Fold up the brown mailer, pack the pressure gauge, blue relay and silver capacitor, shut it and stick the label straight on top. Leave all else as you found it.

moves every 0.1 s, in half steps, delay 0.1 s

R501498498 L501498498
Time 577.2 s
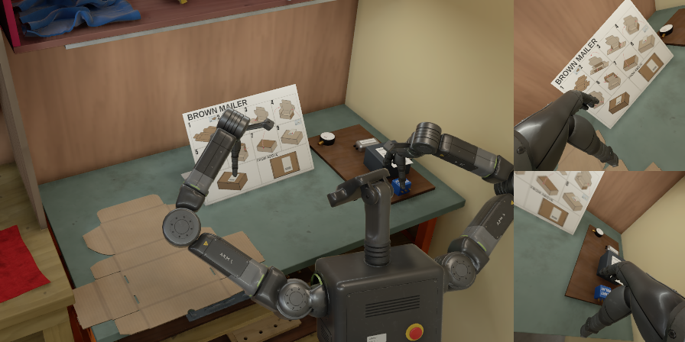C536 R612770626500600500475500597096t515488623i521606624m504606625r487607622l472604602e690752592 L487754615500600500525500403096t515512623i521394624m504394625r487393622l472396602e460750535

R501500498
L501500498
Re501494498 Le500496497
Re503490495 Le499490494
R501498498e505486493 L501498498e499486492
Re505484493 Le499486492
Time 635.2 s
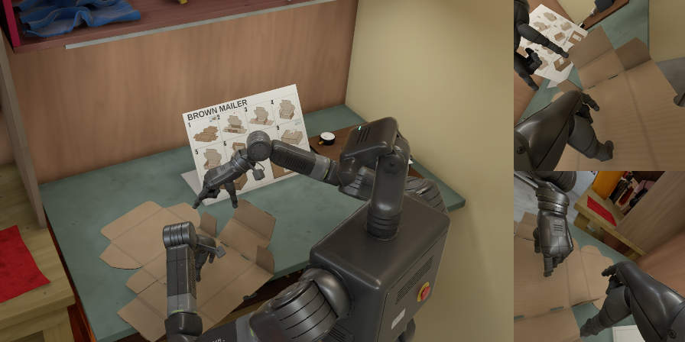C536 R477776587489599497404489475072t515488623i515605624m506543574r491540566l479539559e579755594 L471799549498600498465498407041t516491619i515414623m506456575r490460566l479461560e472775455

R513540390504472491500 L486496422503478500500t500495492i500503492
R507554400504470491500 L486500419503478500500i501503494
R497570427504472491500 L486502419504480501500t501490497i501507500m500500498r500500499l500500498
R492584453504472491500 L484502418503480502500t500500499i500501497m500500499r500499500l500500499
R489586473504472491500 L486504419503480502500i500499499r500499500
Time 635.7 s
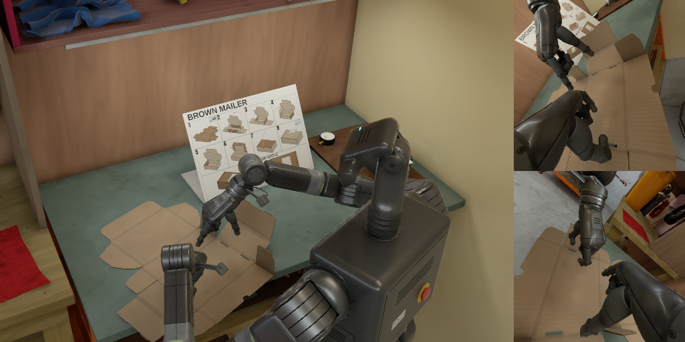C536 R480786563498600500412498452072t515488623i515605624m506543574r491540566l479539559e574759590 L468797530497600501482501402028t516483607i516423609m506456574r490460566l479461560e473777435

R491576481506472492500 L488506426503480500500m500500501r500500501l500500501
R499558494503482495500 L488512433503480500500
R508542503 L488520440504478501500
R513530509 L490530452503478502500
R514528508 L494534464503480502500
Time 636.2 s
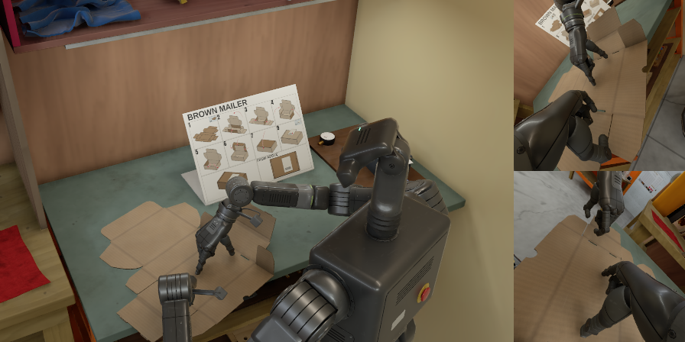C536 R478803559504600503422505437072t515488623i515606623m506543574r491540566l479539559e570763585 L464800513496600504500504400030t516484607i516422608m506456574r490460567l478461560e478775414

R511528505i501497501 L495524479502488501500
hold
R507524505i502494503 L496502502
Rt501500500i503493503
Ri503492503
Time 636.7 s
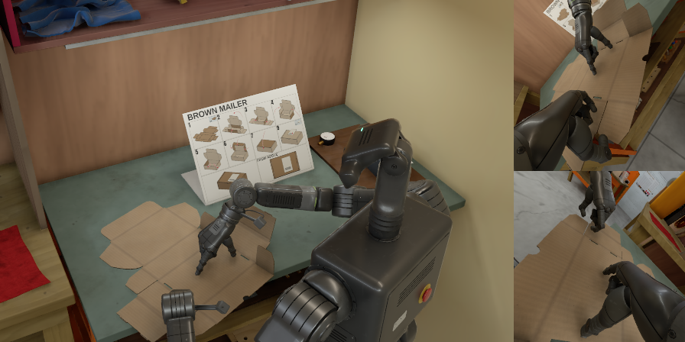C536 R479804560501600502422502437074t515488623i514610622m506543574r491540566l479539559e572765585 L462805507495600505510506401030t516484607i516422608m506456574r490460567l478461560e482775407

Ri503491504
Ri503490504
Ri503489504 L498500506
Ri503489504 L500502507
Ri503488504
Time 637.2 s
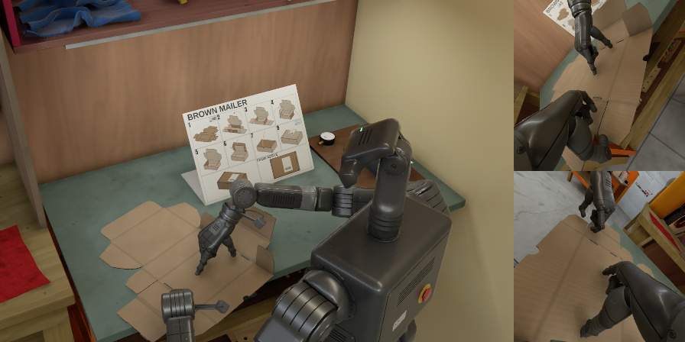C536 R479804560501600502422502437074t515487623i514609622m506543574r491540566l479539559e572765585 L462805508495600505510506401030t516484607i516422608m506456574r490460567l478461560e482775408

Rt501501500i503488504 L500500503
Ri503487504
Rt501502500
Ri503486504
Rt501503500i503485505
Rt501504501i503484505
Rt501505501i503483505 L497500500
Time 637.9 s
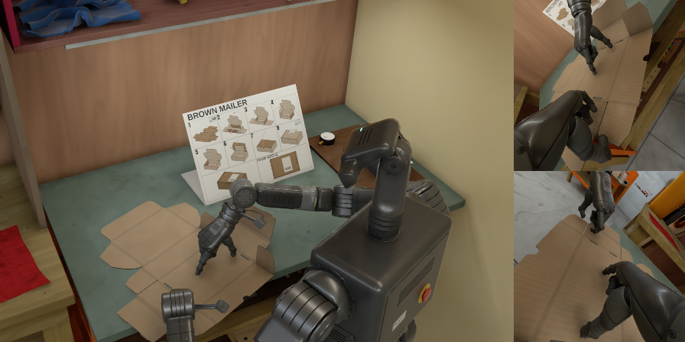C536 R479804560500600501422501437075t515487622i515609622m506543574r491540566l479539559e572765585 L462805508495600505509506401030t516484607i516422608m506456574r490460567l478461560e482776408

Rt501506502i503482505 L489510495500502500500
L484516491500504500500
L492514497
L504504508
Rt501505501 L508502513
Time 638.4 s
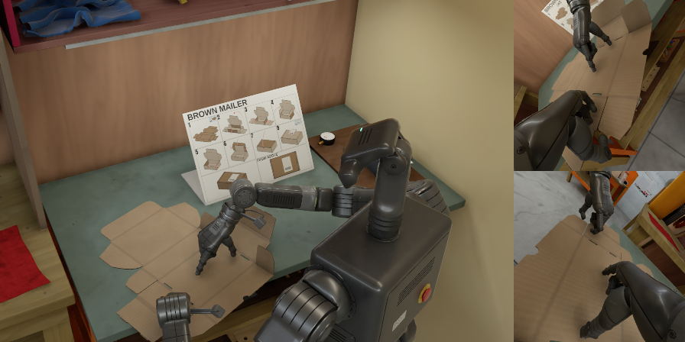C536 R479804560500600501422501437074t515487622i515608623m506543574r491540566l479539559e572765585 L460807507494600506508506400030t516484607i516422607m506456574r490460567l478461560e482775407

L509500511502500497500
L507492507518500488500t501499500
L504482505535500478500e524498466
L500470503547500472500e533498457
L500464503551498469500t503498499
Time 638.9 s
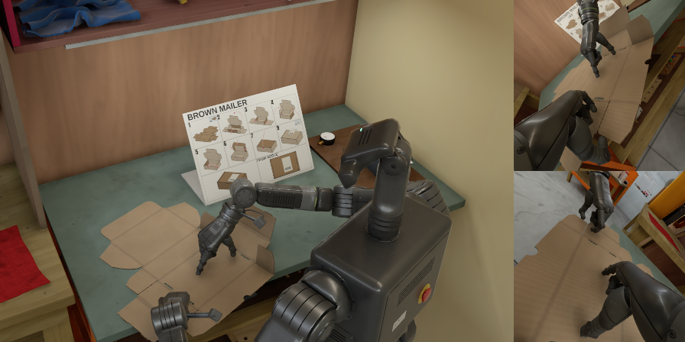C536 R479804560500600501422501437073t515488622i515608623m506543574r491540566l479539559e572765585 L462805508504598520508520402031t514485608i516422608m506456574r490460567l478461560e484775404

Rt501505501 L503458507542492478500
L505456513529488486500t504497499
L512456521516488494500t504497499
L518460527508488496500
L523468533502490497500t503498499
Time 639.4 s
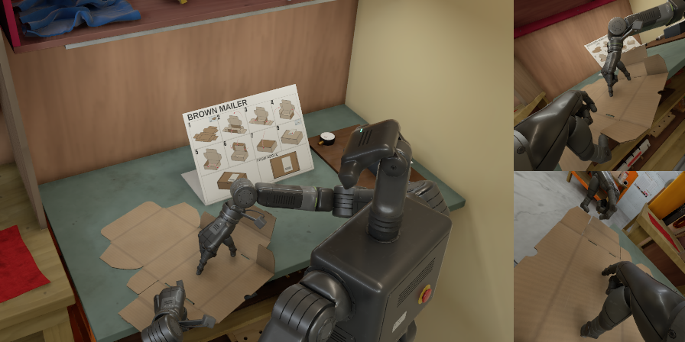C536 R479804560500600501422501437072t515488622i515607623m506543574r491540566l479539559e572765585 L463794510514588546519543412029t516484607i516422608m506456574r490460567l478461560e490775398

L525476537500492497500
L527484541497492500500
L529492542492492504500t500501500
L530504548484488509500t499502501
L529516549478486514500t498503501
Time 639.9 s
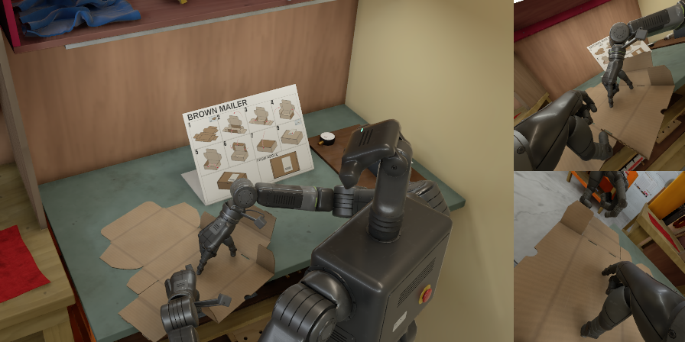C536 R479804560500600501422501437072t515488622i515607623m506543574r491540566l479539559e572765585 L469788518510589544524540412026t519480606i516422608m506456574r490460567l478461560e490779404

L525522552480484515500t498504501
L523518548484484513500t499502500
L526522543t499502500
L527528538
L526536533
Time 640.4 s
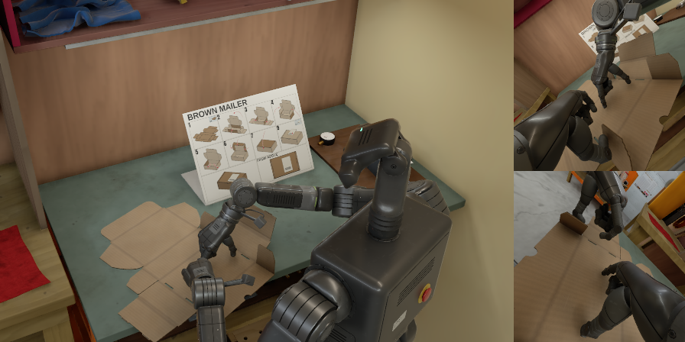C536 R479804560500600501422501437072t515488622i516607623m506543574r491540566l479539559e572765585 L475794528498595531531530410030t516484607i516422608m506456574r490460567l478461560e493788421

L521540527
L515542520
L510538514
L506524509t500500499
L500504503
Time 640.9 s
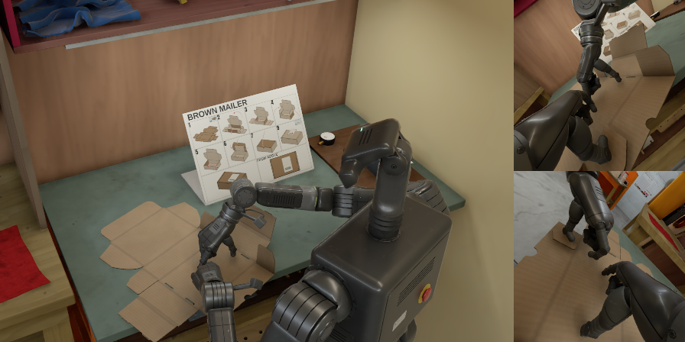C536 R479804560500600501422501437072t515488622i516607623m506543574r491540566l479539559e572765585 L480803533498595532531531410030t515485607i516422608m506456574r490460567l478461560e499792424

L492480494t501500500
L481450485t502501500
L466434464
Ri502484504 L453436448t501500500
L442450433
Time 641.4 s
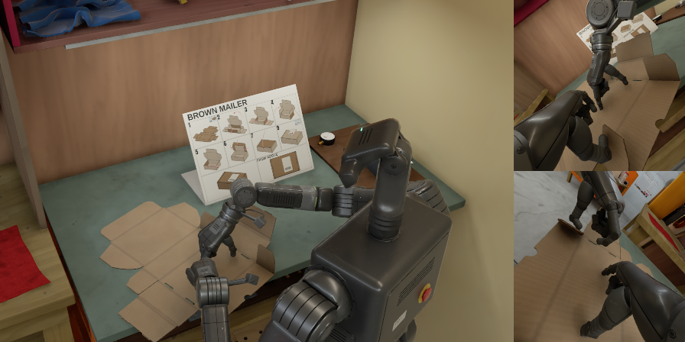C536 R479804560500600501422501437072t515488622i516607623m506543574r491540566l479539559e572765585 L475794528498595531531531410030t516484607i516422608m506456574r490460567l478461560e495790423

L437462434497500500500e465458439
L433484456494504501500
L429502480489508502500
L421514494486510502500
L412516497485512504500
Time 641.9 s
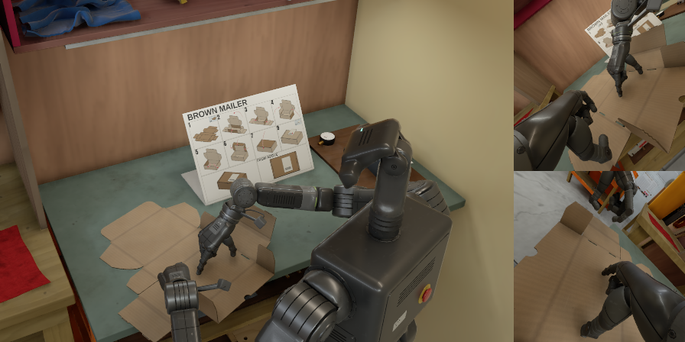C536 R479804560500600501422501437072t515488622i515607623m506543574r491540566l479539559e572765585 L459788517498596527527527408030t517484607i516422608m506456574r490460567l478461560e485780412

Ri502484504 L406518495488512504500
L400518493488512504500
L395518493488510504500
L398520492487510505500
L407530494485510504500
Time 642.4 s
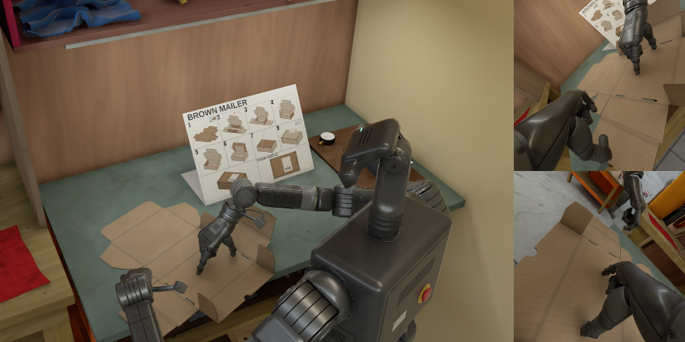C536 R479804560500600501422501437072t515488622i515607623m506543574r491540566l479539559e572765585 L435793515497599517517517403030t517484607i516422608m506456574r490460567l478461560e473772416

L422542497485510504500
L440552499488510504500
L456554501488510504500
Ri501485504 L477534501
L493514503
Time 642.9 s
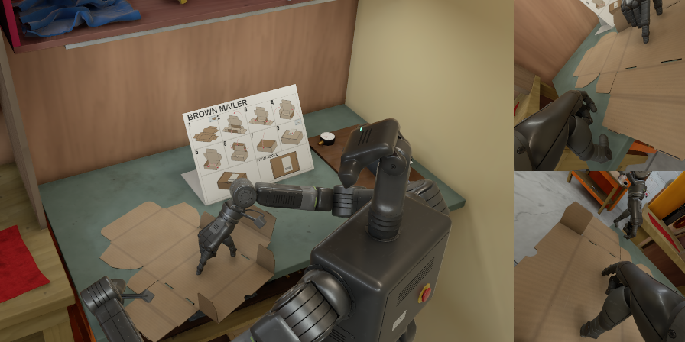C536 R479804560500600501422501437072t515488622i516607623m506543574r491540566l479539559e572765585 L419804513495600506508506401030t517484607i516422608m506456574r490460567l478461560e467769426

hold
hold
hold
hold
hold
Rt500505501
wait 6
L505508503
L511516505500498500500
